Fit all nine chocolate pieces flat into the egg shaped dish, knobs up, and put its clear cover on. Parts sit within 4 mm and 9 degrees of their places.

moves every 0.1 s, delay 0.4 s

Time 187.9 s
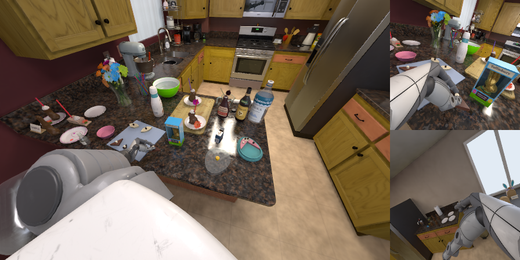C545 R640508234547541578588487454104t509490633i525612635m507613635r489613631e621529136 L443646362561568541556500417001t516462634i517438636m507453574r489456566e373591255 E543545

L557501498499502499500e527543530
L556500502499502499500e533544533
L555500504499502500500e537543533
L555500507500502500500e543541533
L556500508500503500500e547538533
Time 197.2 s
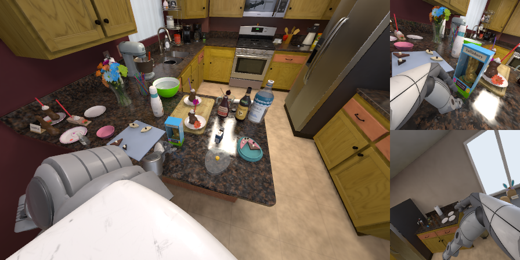C545 R640507234547542578588487454104t509490633i525612635m507613635r489613631e621529136 L465653368554568550568499427010t515468634i517431636m507453580r489457571e383610278 E543545

L444501506500496500500e501494471
L444501506500496501500e500492478
L444501506500495501500e496488485
L444501506501495500500e498491487
L444501506501495500500e501496488
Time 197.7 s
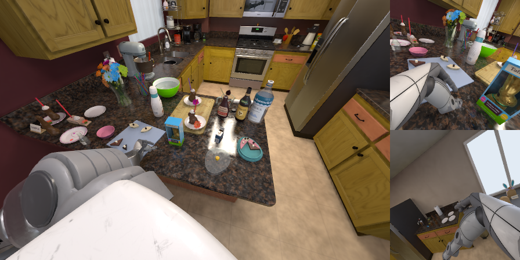C545 R640507234547542578588487454104t509490633i525612635m507613635r489613631e621529136 L436653372550568553573499432010t515468634i517431636m507453580r489457571e379603258 E543545

L445500506500496500500e499495492
L445500506500496501500e495491498
L445502506500496501500e494491502
L445503507500495500500e495493505
L449505508500496500500e496496508
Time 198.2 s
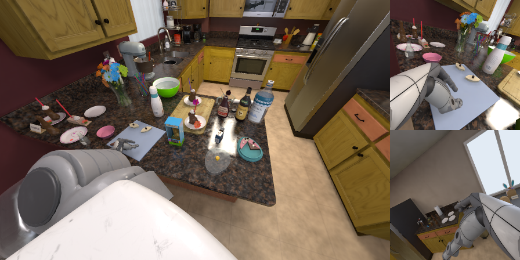C545 R640507234547542578588487454104t509490633i525612635m507613635r489613631e621529136 L407654375546568557578499437010t515468634i517431636m507453580r489457571e378598250 E543545

L455507509500497501500
L466509509500497501500
L478509508
L489508507
L495507505
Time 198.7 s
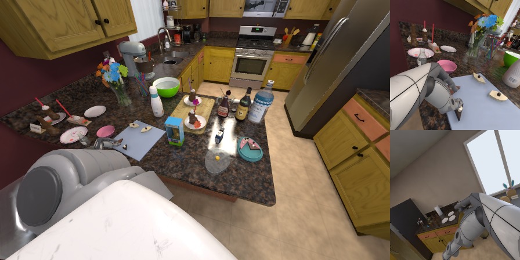C545 R640507234547541578588487454104t509490633i525612635m507613635r489613631e621529136 L378655379543568560582499442010t515468634i517431636m507453580r489457571e376594252 E543545

L499504503
hold
hold
hold
L500500500
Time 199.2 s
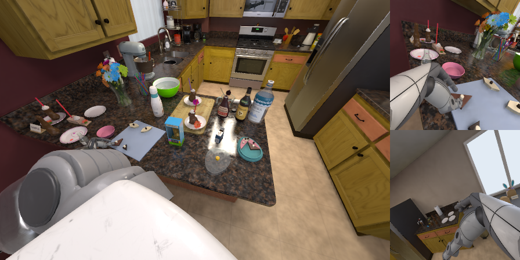C545 R640507234547542578588487454104t509490633i525612635m507613635r489613631e621529136 L367660383541568561583499444010t515468634i517431636m507453580r489457571e376597256 E543545

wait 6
L502500499
hold
L501500500
hold
hold
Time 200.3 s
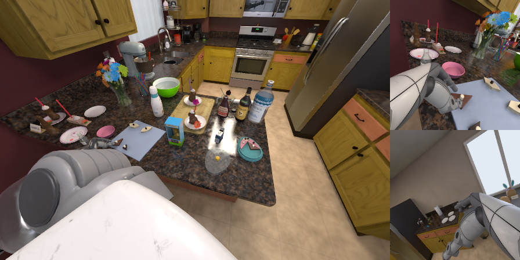C545 R640507234547542578588487454104t509490633i525612635m507613635r489613631e621529136 L367660383541568561583500445010t515468634i517431636m507453580r489457571e376597257 E543545

L501500507
L503501513
L504505515
L503510512
L502511507
L501509503
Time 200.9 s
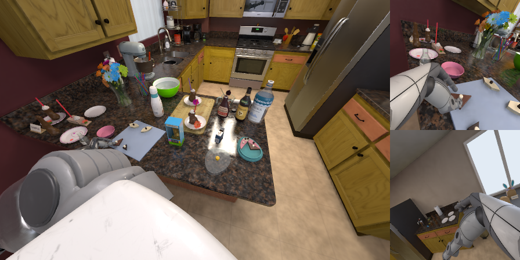C545 R640507234547541578588487454104t509490633i525612635m507613635r489613631e621529136 L368660385541568561583500444010t515468634i517431636m507453580r489457571e376598258 E543545

L500505500
hold
L500500499
Lt500497500i500504500
Lt501495500i501505500
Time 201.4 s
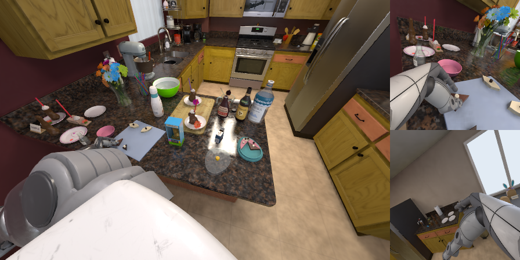C545 R640507234547542578588487454104t509490633i525612635m507613635r489613631e621529135 L369665389541568561583499444010t515468634i517431636m507453580r489457571e378602263 E543545

Li501506500
Lt501496500i501506500
Lt500496500i500505500
Lt500498500i499501500
Lt500496499i500505498m500500499r500500499
Lm500500497r500500497
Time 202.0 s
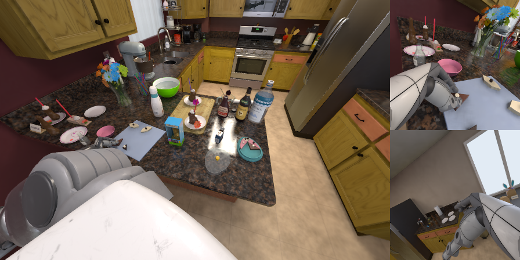C545 R640507234547542578588487454104t509490633i525612635m507613635r489613631e621529136 L369665389541568561583499445003t516464634i517436636m507453580r489457571e378603263 E543545

Lt500495498i501507498
Lt500495499m500500497r500500497
Lt500495499m500500497r500499497
Lt500495499
hold
L500498500
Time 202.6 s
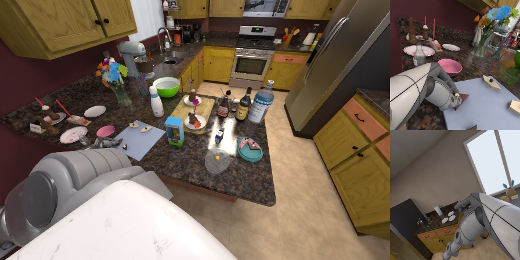C545 R640507234547542578588487454104t509490633i525612635m507613635r489613631e621529136 L369665389541568561583499445000t516463634i517439636m507453577r489457569e379603263 E543545

L500494499
L502488499
L505482498
L514475497e489480494
L526470494e488476491
L539470490e492481489
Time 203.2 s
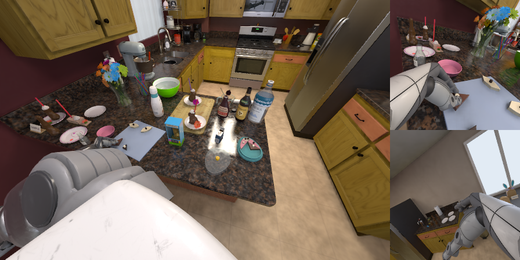C545 R640507234547542578588487454104t509490633i525612635m507613635r489613631e621529135 L369664389541568561583499445000t516463635i517439636m507453575r489456566e378602262 E543545

L548476488e500495486
L554483487e508510486
L557489486e511517489
L557492486500500500500e511517493
L556494487500499500500e511518498
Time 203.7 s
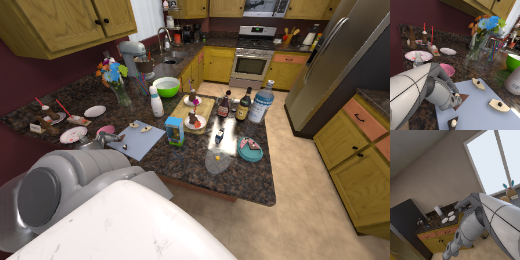C545 R640507234547541578588487454104t509490633i525612635m507613635r489613631e621529136 L382651386540568561583500445000t516463635i517439636m507453575r489456566e374592259 E543545

L556494487e513521501
L557495487500500499500e515524503
L557495487500500499500t500495498m500499499e517526506
L557495487t500495498e520528509
L557495487t500495499e523530512
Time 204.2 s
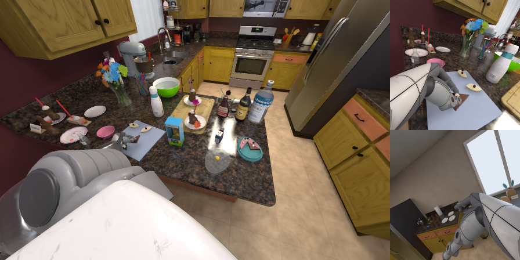C545 R640507234547542578588487454104t509490633i525612635m507613635r489613631e621529136 L411646379539569561584500446000t516463635i517439636m507453575r489456566e378600254 E543545

L558495488500500500500t500495499e527533515
L558496488t500494499e532535517
L558496489500500499500t500494499i501505499e537536519
L558497490500500499500t500494499e541536520
L558497491t500495498e546535521
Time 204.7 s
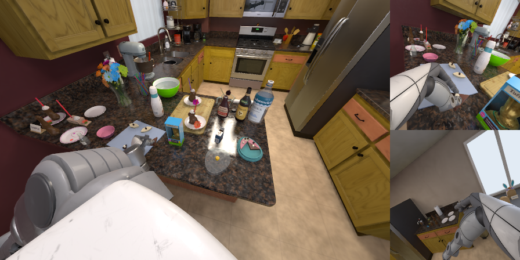C545 R640507234547542578588487454104t509490633i525612635m507613635r489613631e621529136 L440643372539568562585500447001t516463634i517439636m507452574r489456566e388614257 E543545

L558498493500500500500t500495498i501506498e551532522
L558499494t500495498e554529522
L559499495499500500500t500495499e556526521
L558499495t500494499e557521520
L558500497500500499500t500494499e552515524
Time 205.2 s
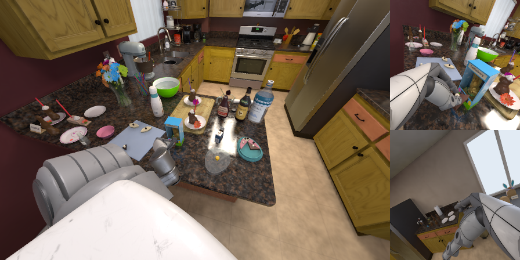C545 R640507234547542578588487454104t509490633i525612635m507613635r489613631e620528136 L470640366538568563586500448001t516463634i517439636m507452574r489456566e408633266 E543545

L558501499500499499500t500494498e551512525
L557501501t500494498e553508522
L557502502t500495498e554506518
L556503504500500500500t500495499e553503516
L556504506t500495499e552499515
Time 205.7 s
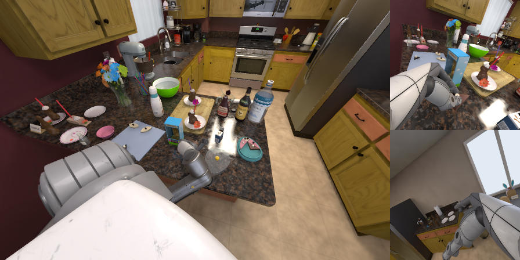C545 R640508234547542578588487454104t509490633i525612635m507613635r489613631e620528136 L501640363537568563586500450001t516463635i518439636m507452574r489456566e436645277 E543545

L555505509t500494499e550496515
L555506511500500499500t500494498e549493516
L555507512t500494498e548490516
L554508513500499499500t500494498e547487516
L553509514t500495499e544485521
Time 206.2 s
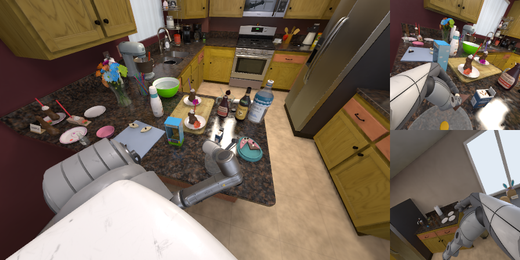C545 R639508234547542578588487454104t509490633i525612635m507613635r489613631e620529136 L531642366536568564587500451001t516463635i518439636m507452574r489456566e464648287 E543545

L554510514t500495499e542482527
L552512514t500494499e539479529
L548514513499500499500t500494499e537477526
L538515511t500494498e531479521
L526515508499500499500t500494498e523484514
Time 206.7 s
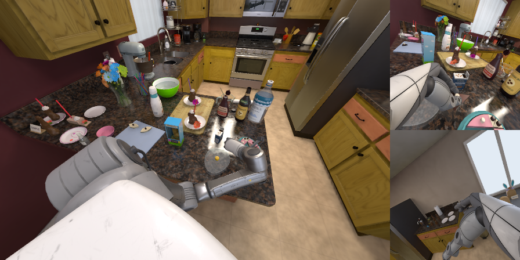C545 R639508234547542578588487454104t509490633i525612635m507613635r489613631e620528136 L560647372535568565588500453001t516463634i518439636m507452574r489456566e488642295 E543545

L515514504t500494498e514490508
L506511502t500494499e507495506
L501508501499500500500t500494499e503497505
Lt500494498
Lt500494498
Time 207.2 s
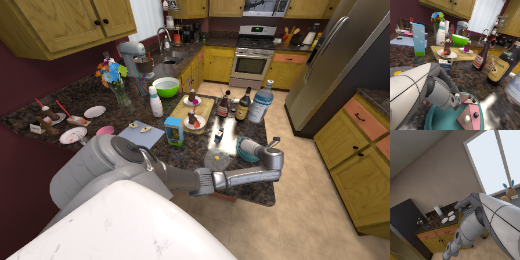C545 R639508234547542578588487454104t509490633i525612635m507613635r489613631e619529135 L581654378534568565589500454001t516463634i518439636m507452574r489456566e505632307 E543545

Lt500494498
Lt500495499
Lt500495499
Lt500494498
L497499500t500494498
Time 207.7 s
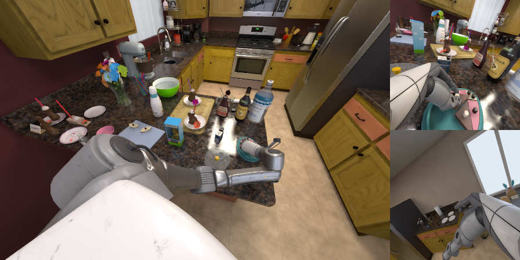C545 R639507234547542578588487454104t509490633i525612635m507613635r489613631e620528135 L583657378534568565589500454001t516463634i518439636m507452574r489456566e507631308 E543545

Lt500494498
Lt500494499
Lt500494499
Lt500494499
Lt500494498
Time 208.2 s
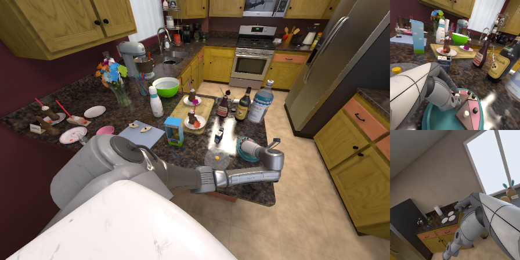C545 R639508234547542578588487454104t509490633i525612635m507613635r489613631e620528135 L582657378534568564589500454001t516463634i518439636m507452574r489456566e507631309 E543545

Lt500494498
Lt500494498
Lt500494498
Lt499494499
Lt499495499
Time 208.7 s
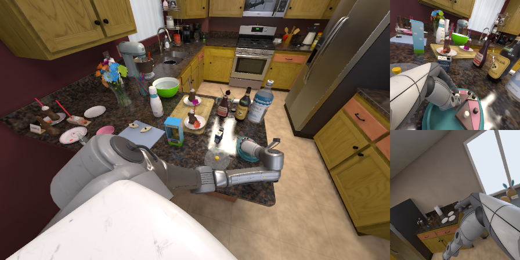C545 R639508234547542578588487454104t509490633i525612635m507613635r489613631e619528135 L582657378534568565589500454001t516463635i518439636m507452574r489456566e506631309 E543545

Lt500494499
Lt500494498
L499501500500498500500t500494498
L499503499500496501500t500494498e508494503
L499505499t500494498
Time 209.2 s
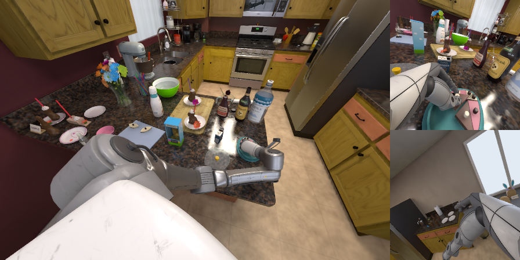C545 R639508234547542578588487454104t509490633i525612635m507613635r489613631e620528135 L582657378534568565589500454001t516463635i518439636m507452574r489456566e506631309 E543545

L498507500t499494498
L498508500t499494499
L498508500t499494499
L498507500t499494499
L499506500t500494498
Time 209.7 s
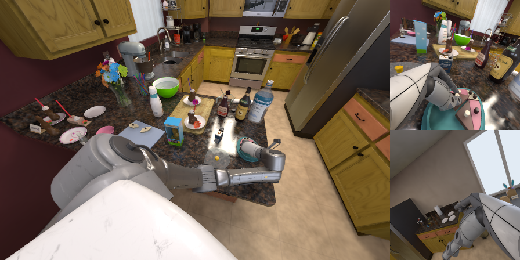C545 R639508234547542578588487454104t509490633i525612635m507613635r489613631e619528135 L582659378531569566590501457001t516463634i518439636m507452574r489456566e508630309 E543545

L499505501t500494498
L499503502t500494498
L498502503t499494498
L499500503500501500500t499494498
Lt499494499
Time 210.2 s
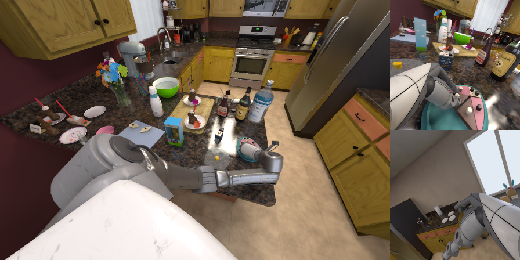C545 R639507234547542578588487454104t509490633i525612635m507613635r489613631e620528135 L583663378531569566590501457001t516463635i518439636m507452574r489456566e508630308 E543545

Lt499494499
Lt499494499
L498499500t500494498
Lt499496499i500504499
Lt500499500i500501500
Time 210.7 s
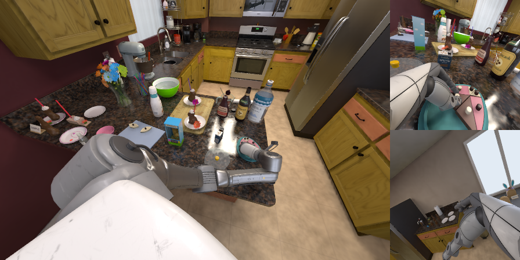C545 R639507234547542578588487454104t509490633i525612635m507613635r489613631e620528135 L583664379531569565590501456001t516463635i518439636m507452574r489456566e508630309 E543545

L498498500t500501500i501500500
L499497500i500499500
L499497500t500501500
L499497500t500501500i500499500
L498496500t500503500i500497500
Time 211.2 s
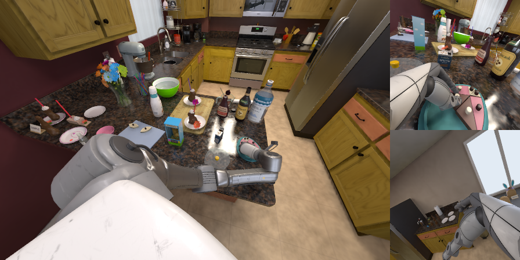C545 R639508234547542578588487454104t509490633i525612635m507613635r489613631e619528135 L583664379531569565590501456002t516463635i517438636m507452574r489456566e508630309 E543545

L497493500t499506499i499493499m500500502r500500502
L495490499t500504499r500501503
L489486498t500501500m500500502r500501504
L481483496m499500502
L468484493499501500500m499500502r500500502
